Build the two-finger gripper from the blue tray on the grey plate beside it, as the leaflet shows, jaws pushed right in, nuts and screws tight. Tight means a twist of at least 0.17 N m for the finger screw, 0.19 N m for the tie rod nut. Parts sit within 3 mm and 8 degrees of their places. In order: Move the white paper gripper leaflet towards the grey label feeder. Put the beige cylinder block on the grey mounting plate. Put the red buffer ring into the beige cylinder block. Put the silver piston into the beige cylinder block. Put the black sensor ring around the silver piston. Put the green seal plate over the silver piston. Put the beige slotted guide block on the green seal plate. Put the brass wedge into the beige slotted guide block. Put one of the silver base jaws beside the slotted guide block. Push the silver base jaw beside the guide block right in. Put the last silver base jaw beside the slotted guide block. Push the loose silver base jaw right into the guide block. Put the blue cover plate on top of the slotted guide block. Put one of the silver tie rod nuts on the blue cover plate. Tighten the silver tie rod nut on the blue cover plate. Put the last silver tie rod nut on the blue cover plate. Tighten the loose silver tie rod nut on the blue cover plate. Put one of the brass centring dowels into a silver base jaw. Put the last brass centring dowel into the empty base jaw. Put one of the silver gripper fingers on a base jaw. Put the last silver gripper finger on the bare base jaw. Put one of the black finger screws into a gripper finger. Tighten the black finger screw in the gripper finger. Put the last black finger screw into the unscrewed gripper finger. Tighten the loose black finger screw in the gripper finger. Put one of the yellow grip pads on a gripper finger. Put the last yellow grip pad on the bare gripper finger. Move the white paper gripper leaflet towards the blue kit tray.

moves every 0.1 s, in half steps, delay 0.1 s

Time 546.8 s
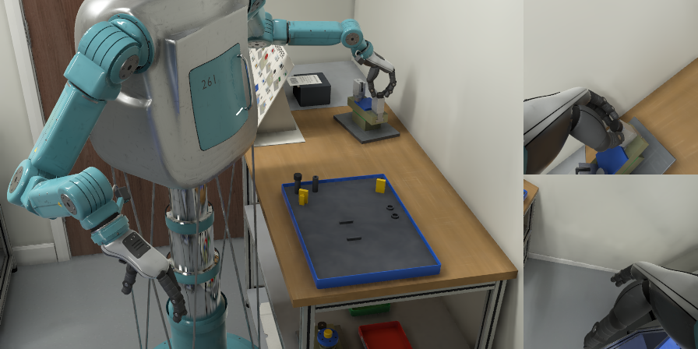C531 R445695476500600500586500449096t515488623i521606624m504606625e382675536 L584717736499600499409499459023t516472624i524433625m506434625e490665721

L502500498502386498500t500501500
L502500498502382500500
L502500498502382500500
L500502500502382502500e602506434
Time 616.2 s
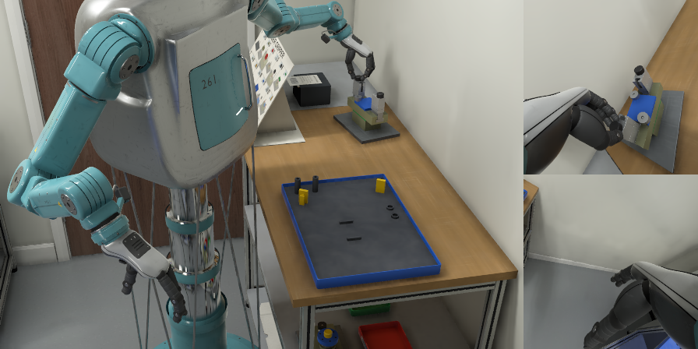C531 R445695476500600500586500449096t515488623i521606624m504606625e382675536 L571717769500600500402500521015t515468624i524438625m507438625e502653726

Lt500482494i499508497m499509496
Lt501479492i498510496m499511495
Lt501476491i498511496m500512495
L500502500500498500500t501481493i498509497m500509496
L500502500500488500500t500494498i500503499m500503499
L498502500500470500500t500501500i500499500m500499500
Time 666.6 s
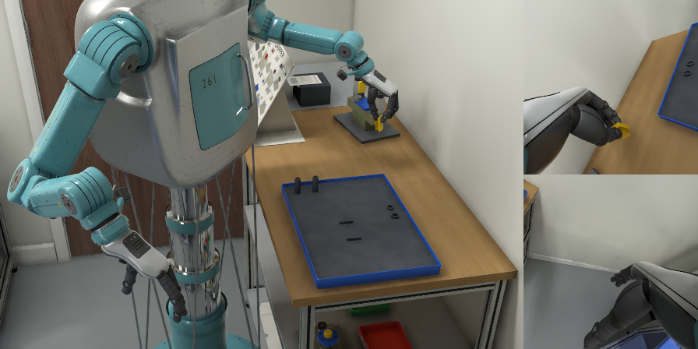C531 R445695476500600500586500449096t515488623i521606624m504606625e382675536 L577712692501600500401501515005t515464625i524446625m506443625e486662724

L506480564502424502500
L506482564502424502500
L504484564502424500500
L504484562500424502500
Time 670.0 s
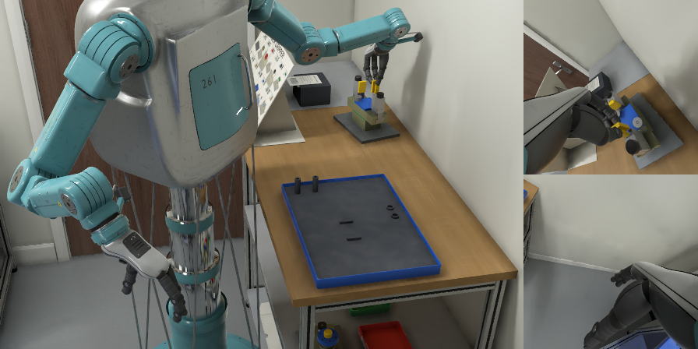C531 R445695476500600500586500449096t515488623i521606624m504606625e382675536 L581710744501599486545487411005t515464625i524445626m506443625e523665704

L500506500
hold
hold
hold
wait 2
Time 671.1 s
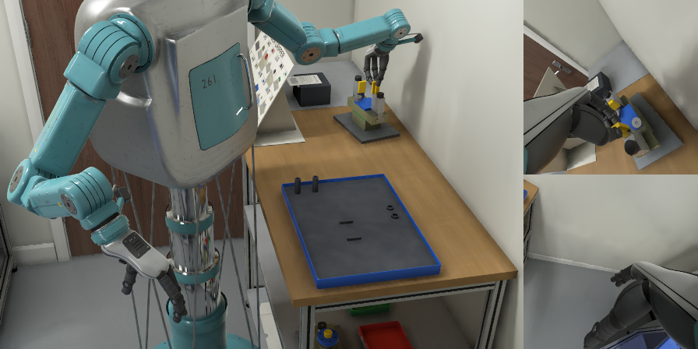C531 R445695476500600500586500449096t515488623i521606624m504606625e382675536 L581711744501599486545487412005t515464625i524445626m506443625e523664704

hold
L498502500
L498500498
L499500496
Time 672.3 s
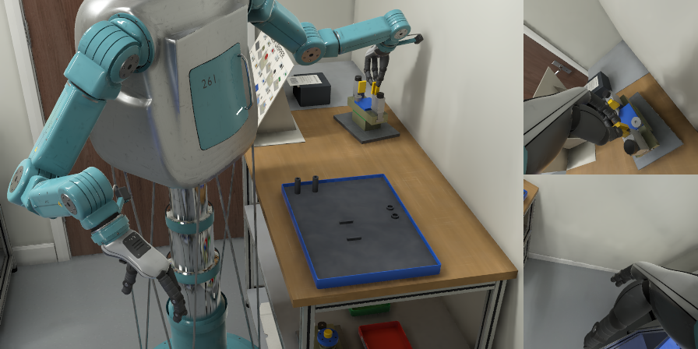C531 R445695476500600500586500449096t515488623i521606624m504606625e382675536 L581711744501599487545487411004t516463625i524445626m506444625e523665704

Lt501488495
hold
hold
hold
L500516500
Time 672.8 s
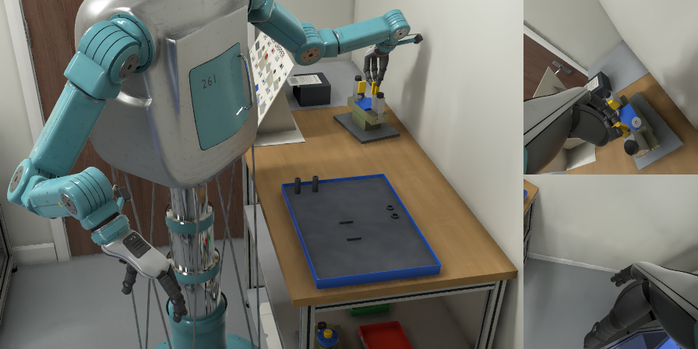C531 R445695476500600500586500449096t515488623i521606624m504606625e382675536 L581711744501599486545487411004t516463624i524445626m506444625e523665704

L500530500
L500530498
L500522500
L500512500
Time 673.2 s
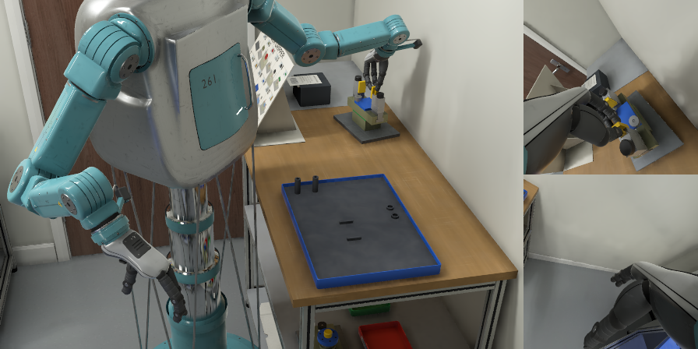C531 R445695476500600500586500449096t515488623i521606624m504606625e382675536 L581716744501599486545487412004t516463624i524445626m506444625e523666703

hold
hold
Lt500491498i499504499m500503499
Lt500497499i500501499m500501499
Lt500501500i500499500m500499500
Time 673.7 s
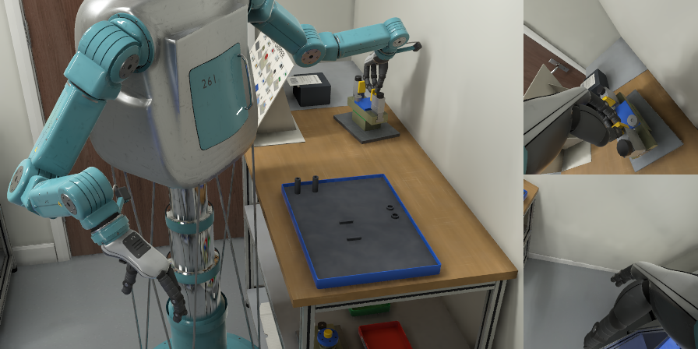C531 R445695476500600500586500449096t515488623i521606624m504606625e382675536 L581717744501599486545487411004t516463624i524445626m506443625e523666702

Lt500501500m500499500
Lt500502500i500498500m500498500
Lt500502500i500497500m500498500
Lt500503500i500497500m500497500
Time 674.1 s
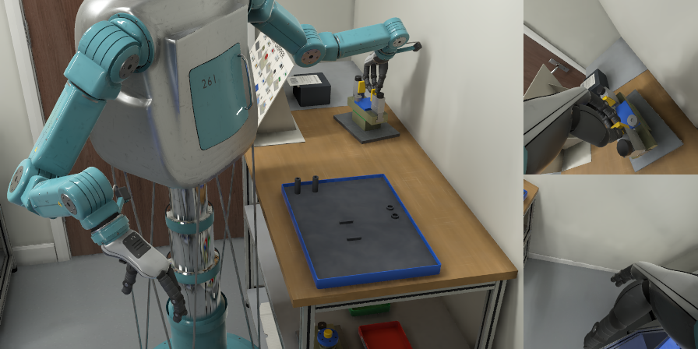C531 R445695476500600500586500449096t515488623i521606624m504606625e382675536 L581717744501599486545487411009t516466624i525443626m507441625e523666702

Lt500502500i500495500
Li499497500
hold
hold
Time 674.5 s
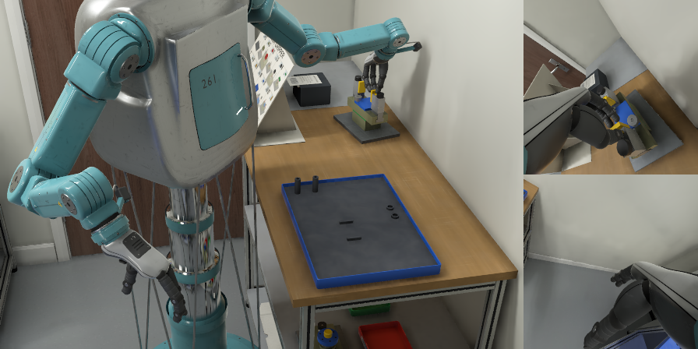C531 R445695476500600500586500449096t515488623i521606624m504606625e382675536 L581717744501599486545487411014t516467624i524438626m507439625e523666702

hold
L500496500
L500476500
L498454498500504500500
L496440489500516498500
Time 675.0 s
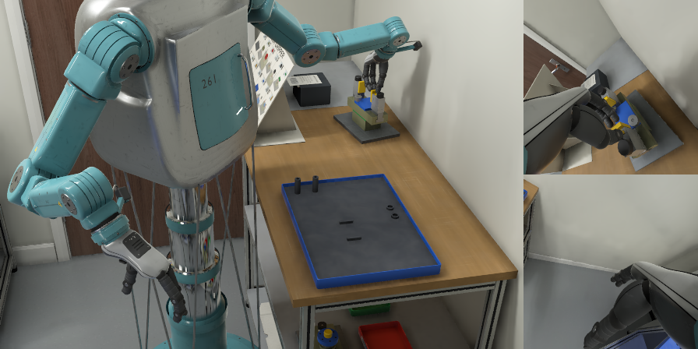C531 R445695476500600500586500449096t515488623i521606624m504606625e382675536 L581714744501599486544487411014t516468624i524438626m507439625e522665703

L492438476500530498500
L488448459500550498500
L484458446503566496500e435526522
L481464439503572496500e430522523
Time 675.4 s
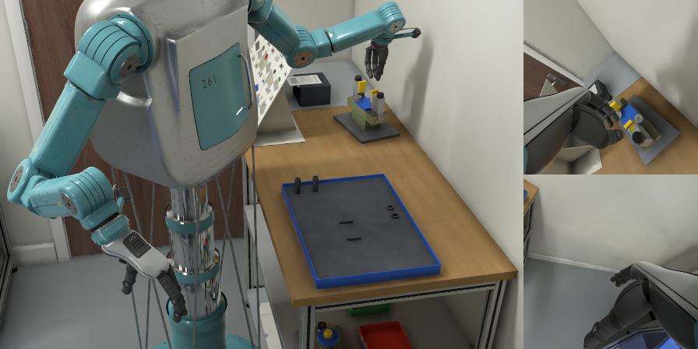C531 R445695476500600500586500449096t515488623i521606624m504606625e382675536 L579702738500599488518488402014t516468624i524438626m507439625e512670707

L479464439501574496500e435514522
L481466439501574496500e439508521
L481466439501574496500
L481466439501574496500
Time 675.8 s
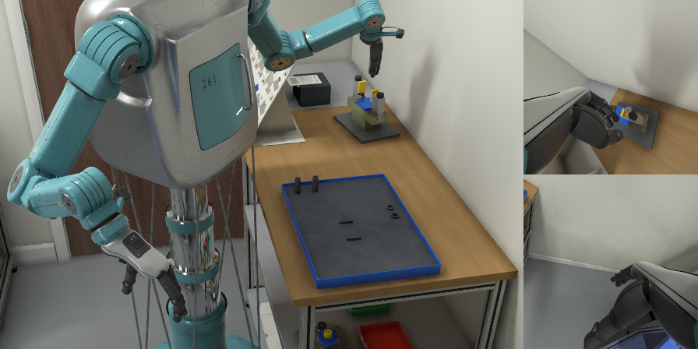C531 R445695476500600500586500449096t515488623i521606624m504606625e382675536 L575694725497600491465491407014t516468624i524438626m507439625e499672711

L481464439501574496500
L481464439501574496500
L483464440501574496500
L483464440501574496500
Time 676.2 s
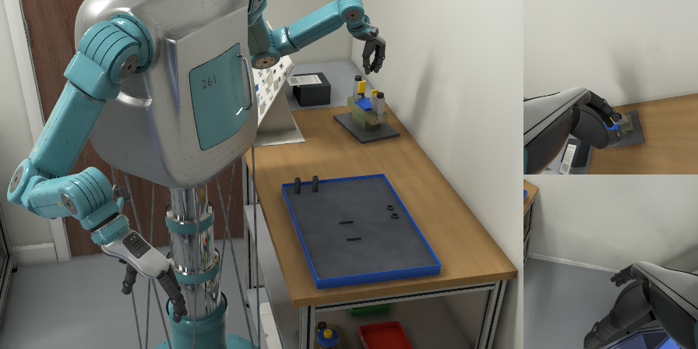C531 R445695476500600500586500449096t515488623i521606624m504606625e382675536 L571686712496600495422494438014t516468624i524438626m507439625e490671715

L483464440501574496500e476484520
L481464439501574496500e482482521
L481464441501572496500
L482466444499570496500
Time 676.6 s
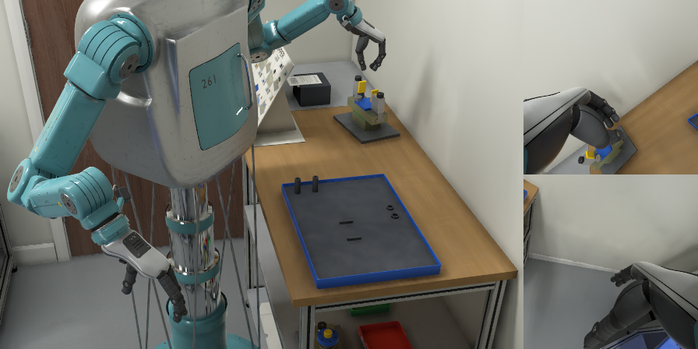C531 R445695476500600500586500449096t515488623i521606624m504606625e382675536 L567679700497600499401497487014t516468624i524438626m507439625e486668719

L486468446499566496500
L490474459499552496500
L493482472500534498500
L496492487500518500500
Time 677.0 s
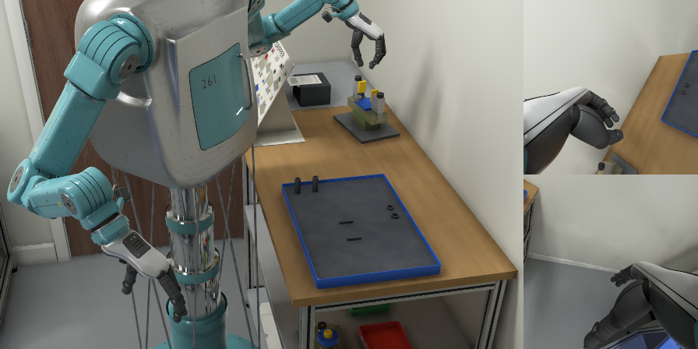C531 R445695476500600500586500449096t515488623i521606624m504606625e382675536 L564673690500600500404500529014t516468624i524438626m507439625e487665721

L499498496
L500500500
hold
hold
L504512523500492500500t499506500i500495499m500494500
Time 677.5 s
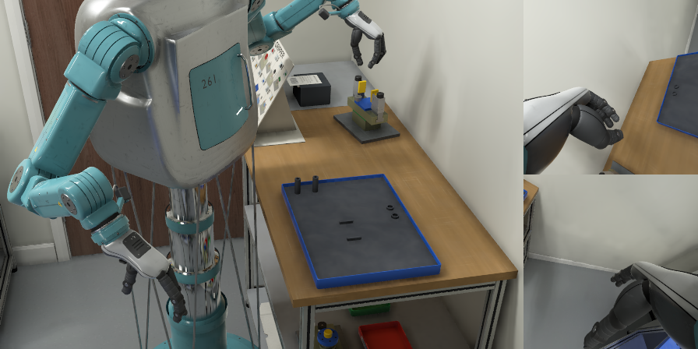C531 R445695476500600500586500449096t515488623i521606624m504606625e382675536 L564672689500600500406500534014t516468624i524438626m507439625e488665721

L509524549500486500500t499511500i500489499m500489500
L512538576500478500500t500513500i500488500m500487500
L516548597500472500500
L516554607500470500500
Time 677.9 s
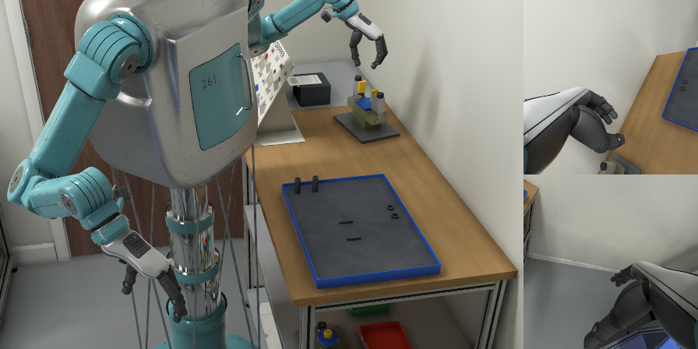C531 R445695476500600500586500449096t515488623i521606624m504606625e382675536 L565677698500600500403500525034t515477624i524429625m507429625e484667720

L517556611500468500500
L517558613500468500500
L519558614502466498500
L519556614502466498500
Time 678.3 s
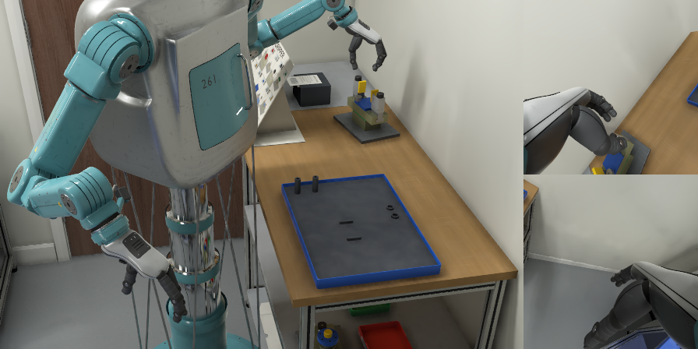C531 R445695476500600500586500449096t515488623i521606624m504606625e382675536 L569690724499600499400499500042t515482624i524425625m507424625e480669718

L519556614502468498500
L519554614502468498500
L517556609502468500500
L516560595502472500500
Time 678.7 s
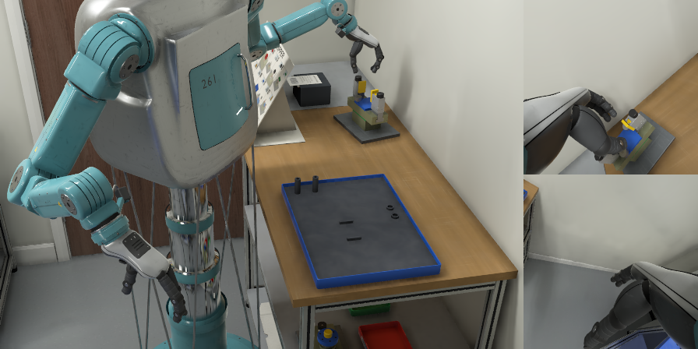C531 R445695476500600500586500449096t515488623i521606624m504606625e382675536 L572702748500600499403500476042t515482624i524425625m507424625e485668718

L514562576502478498500
L510562545502486498500
L504558519
L501552504
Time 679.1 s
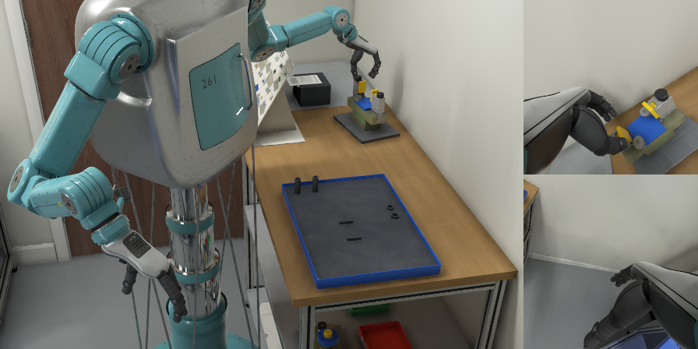C531 R445695476500600500586500449096t515488623i521606624m504606625e382675536 L574715761500600499407499463042t515482624i524425625m507424625e491669717

L502542500
L500526500
hold
hold
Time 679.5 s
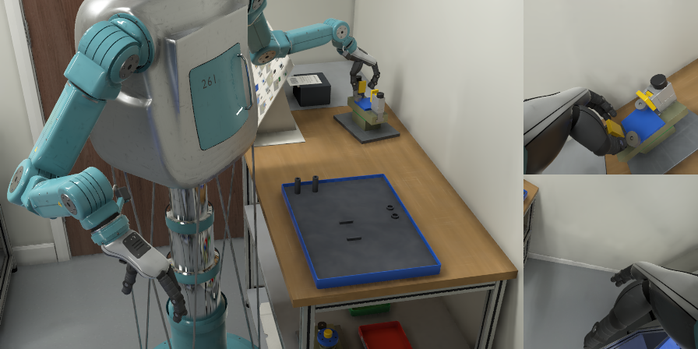C531 R445695476500600500586500449096t515488623i521606624m504606625e382675536 L575722761500600500407500463042t515482624i524425625m507424625e491670716

hold
L502500500
hold
L507500503
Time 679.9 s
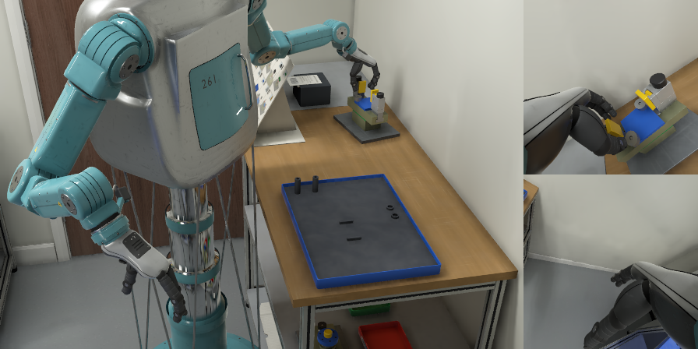C531 R445695476500600500586500449096t515488623i521606624m504606625e382675536 L575723761500600500407500463042t515482624i524425625m507424625e492670716

L511498506
L511498506
L509500504
hold
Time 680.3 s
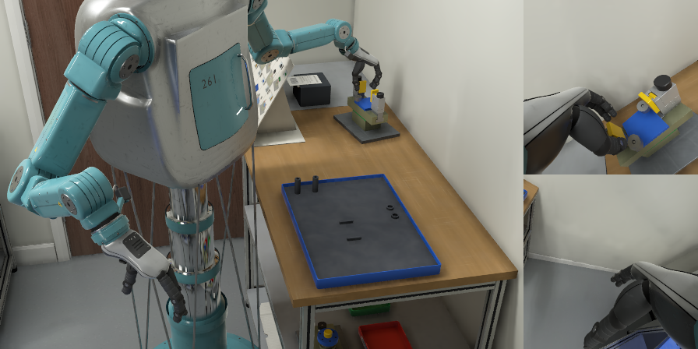C531 R445695476500600500586500449096t515488623i521606624m504606625e382675536 L577723762500600500407500463043t515483624i524425625m507424625e494669716

hold
L494500499t500498500
L487500495
L489500496
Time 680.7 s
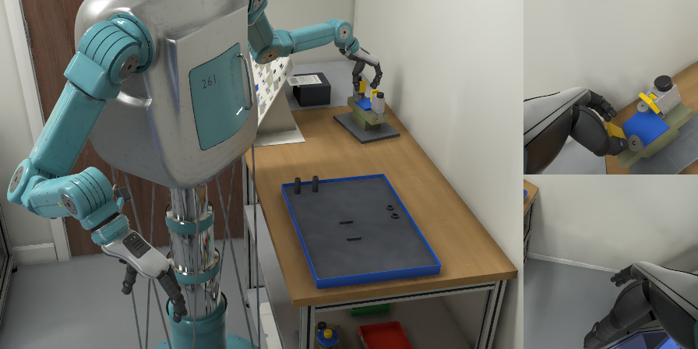C531 R445695476500600500586500449096t515488623i521606624m504606625e382675536 L576722762500600500407500463042t515482624i524425625m507424625e493669716

hold
L498502500
hold
hold
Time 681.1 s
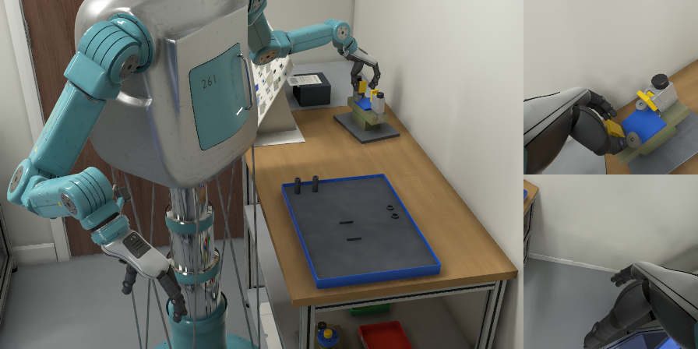C531 R445695476500600500586500449096t515488623i521606624m504606625e382675536 L575723762500600500407500463042t515481624i524425625m507424625e492669716

hold
L500474500t500498500i500501500m500501500
L500446498t500491498i500505499m500504499
L502426490500502500500t500498500i500501500m500501500
L501418474500506500500t500491498i500505499m500504499
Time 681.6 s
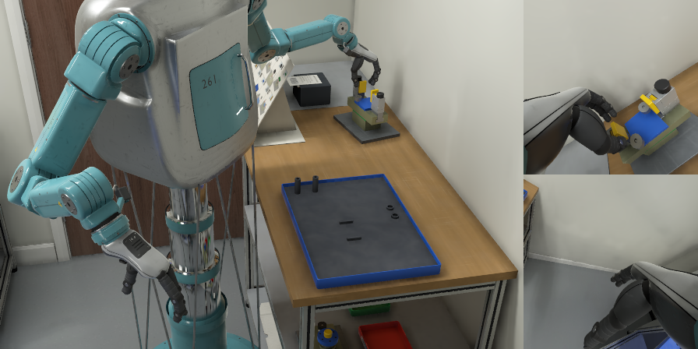C531 R445695476500600500586500449096t515488623i521606624m504606625e382675536 L575715761500600500407500463034t516476624i524428625m507427625e490668718

L500420439500518500500t500504501i500499501m500500501
L500430408500528500500
L499436392498532500500i500497500
L500438386498534502500
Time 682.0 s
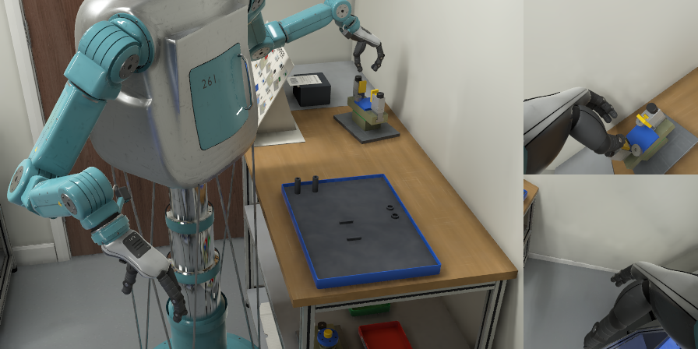C531 R445695476500600500586500449096t515488623i521606624m504606625e382675536 L575699747500600501403501477036t515479624i524427626m507427625e485668719

L500438384498534502500
L500438384498534502500
L500436384498534500500
L502436386498534500500
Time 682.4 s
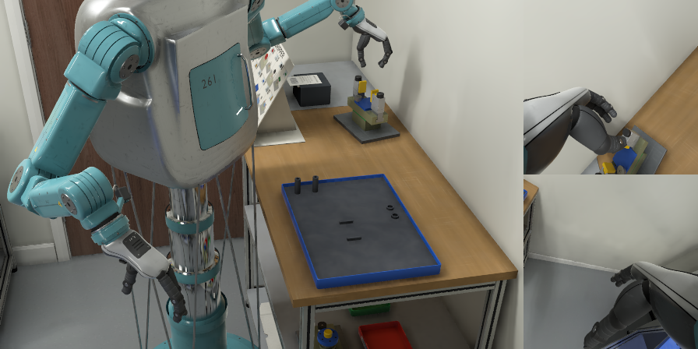C531 R445695476500600500586500449096t515488623i521606624m504606625e382675536 L575688726500600500400500498038t515480624i524427625m507427626e485667719

L501440390498534502500
L501444398500530502500
L502456419500524500500
L501470445498516500500
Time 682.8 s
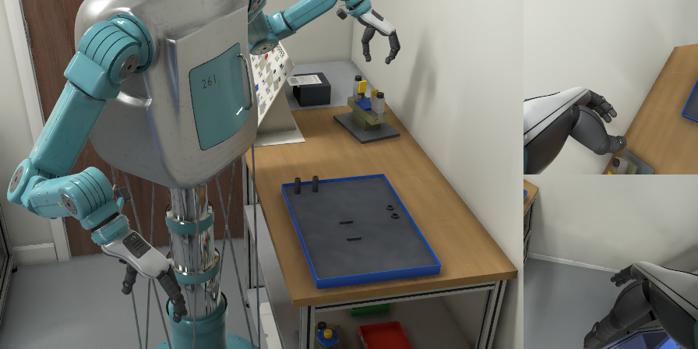C531 R445695476500600500586500449096t515488623i521606624m504606625e382675536 L575675703500600501402500521038t515480624i524426625m507427626e492664721

L499484471
L500494490498504500500
hold
hold
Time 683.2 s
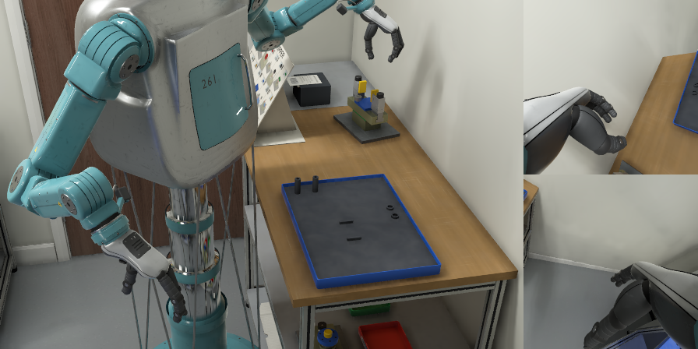C531 R445695476500600500586500449096t515488623i521606624m504606625e382675536 L575671696500600500404500529038t515480624i524426625m507427626e496662722

B500500501
B498501507
B494501519
B489502532
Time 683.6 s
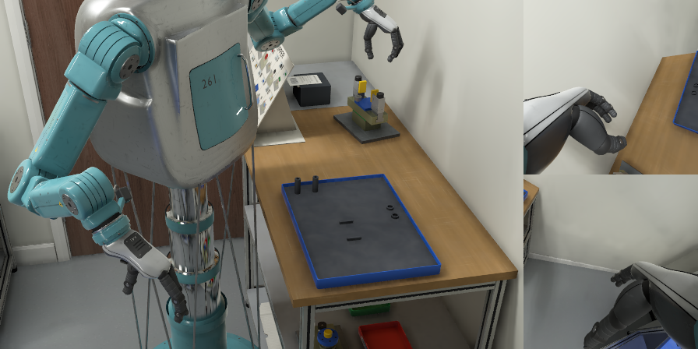C531 R447696476500600500587500450096t515488623i521606624m504606625e383675535 L574671698500600500404500527038t515480624i524426625m507427626e492662724

B485503544
B482503555
B480503563
B478503569
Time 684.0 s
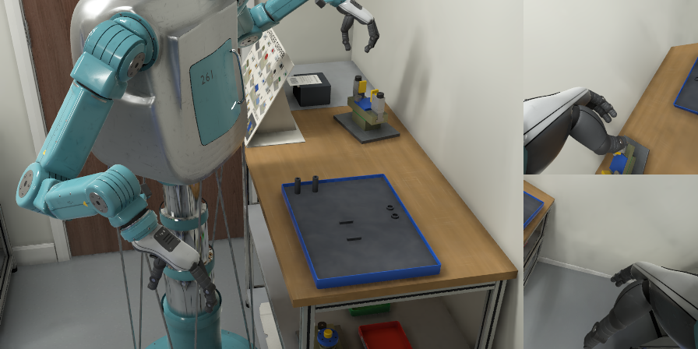C531 R462695483500600500593500464096t515488623i521606624m504606625e391675531 L554671721500600500401500513038t515480624i524426625m507427626e468662735

B477503572
B476503573
B477503571
B479503566
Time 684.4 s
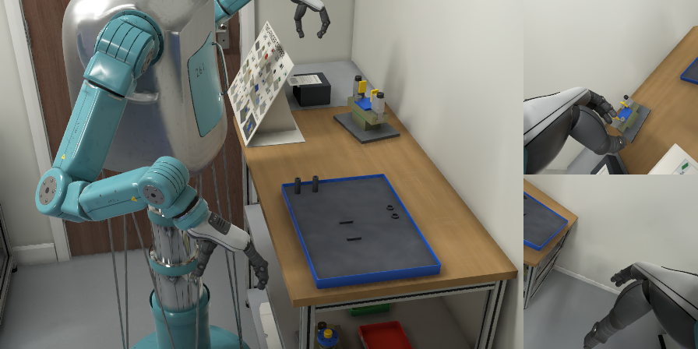C531 R483695496500600500599500485096t515488623i521606624m504606625e403675527 L520671749501600500400501490038t515480624i524426625m507427626e432662743

B481503559
B484503551
B487502540
B491502528
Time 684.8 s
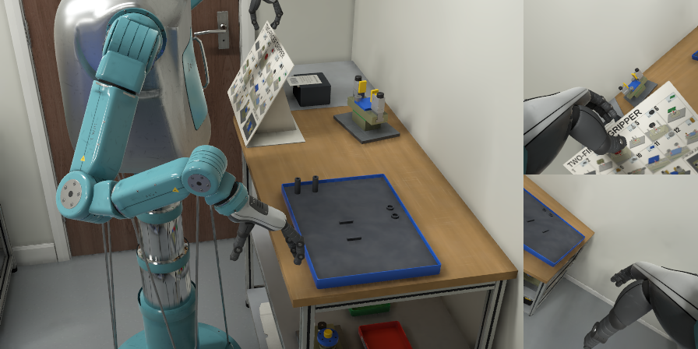C531 R496695508500600500600500501096t515488623i521606624m504606625e410675526 L492671763501600500403501475038t515480624i524426625m507427626e411662744

B495501515
hold
hold
hold
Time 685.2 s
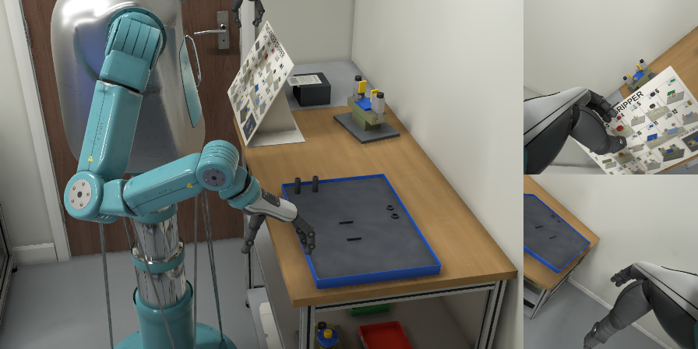C531 R499695513500600500600500507096t515488623i521606624m504606625e413675526 L482671768501600500405501469038t515480624i524426625m507427626e401662744

hold
hold
L518506507497502508500t500499500i500501501m500501500
L541512513496504518500
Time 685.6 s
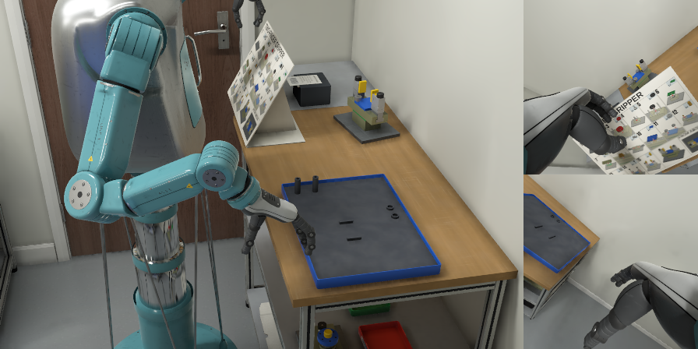C531 R499695512500600500600500507096t515488623i521606624m504606625e413675526 L482671767500600500405500469038t515480624i524426625m507427626e402662744

L561520522493506527500i500501500
L570524526491508531500
L565520523494508528500
L556516520496506524500
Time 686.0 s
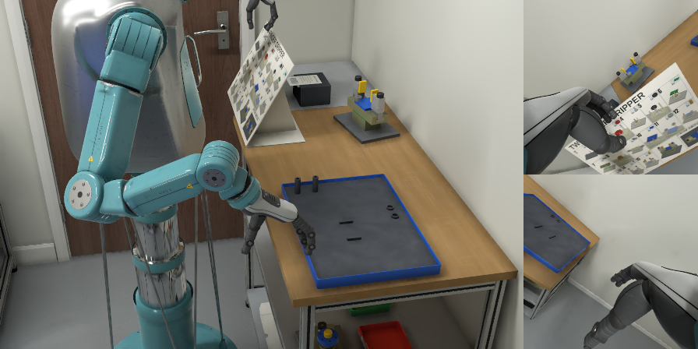C531 R500695513500600500600500507096t515488623i521606624m504606625e413675526 L493675771482598495405481474036t516479624i524428625m507428626e413650755

L549516519496504521500e569438525
L544516519496504518500
L541516519494504517500
L539514517494504517500
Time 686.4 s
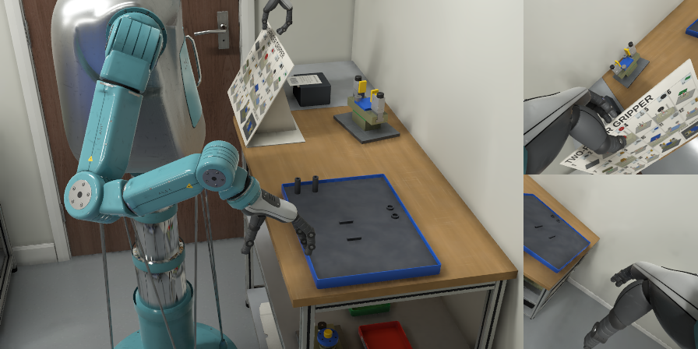C531 R499695512500600500600500507096t515488623i521606624m504606625e413675526 L503678776463593492410463479036t516479624i524428625m507428626e432637760

L541512513496504516500
L539512512498504516500
L534510509498504513500
L521504504499504507500
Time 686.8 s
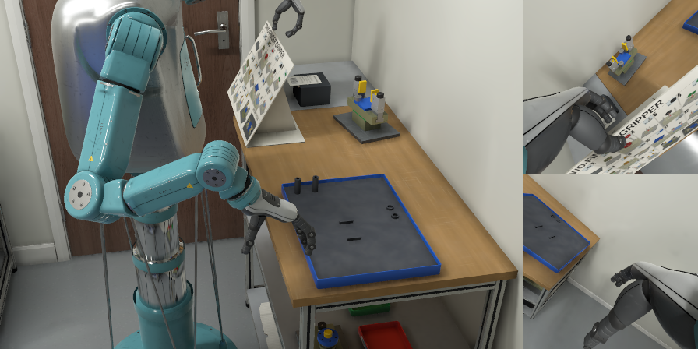C531 R500695512500600500600500507096t515488623i521606624m504606625e413675526 L511681779452587490414451483036t516479624i524428625m507428626e449639755

hold
hold
hold
hold
